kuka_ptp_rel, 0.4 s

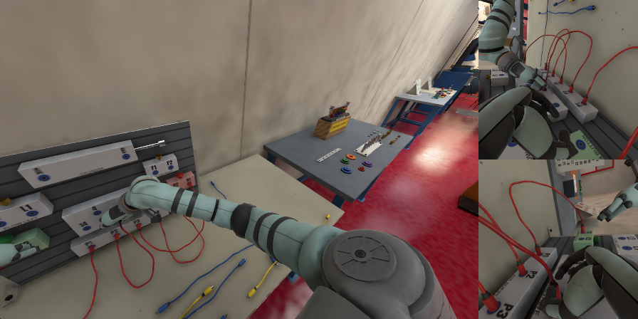R joints 55 15 -37 77 66 -66 -35, 590 48 153, 57 3 -82, 0 100 3, 8, tips 17 23 90, 17 50 91, 5 38 53. L joints 39 42 -9 102 94 -99 -41, 548 237 217, 58 14 -81, 0 99 17, 13, tips 14 -22 91, 14 -57 92, 5 -37 62. Torso joints 290. Base. Head -38 31. Camera 107 -54 637, 64 -52 -57, -61 -79 5

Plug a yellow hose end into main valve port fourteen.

R: PTP_REL {A1 0.65, A2 1.13, A3 0.21, A4 4.20, A5 0.76, A6 -3.70, A7 4.39}
R: GRIP(11.6)
R: SET_thumb({thumb_x -1.5, thumb_y 2.7, thumb_z -0.1})
R: SET_index({index_x -1.0, index_y 0.5, index_z 0.5})
R: SET_middle({middle_x 0.0, middle_y -0.5, middle_z 6.0})
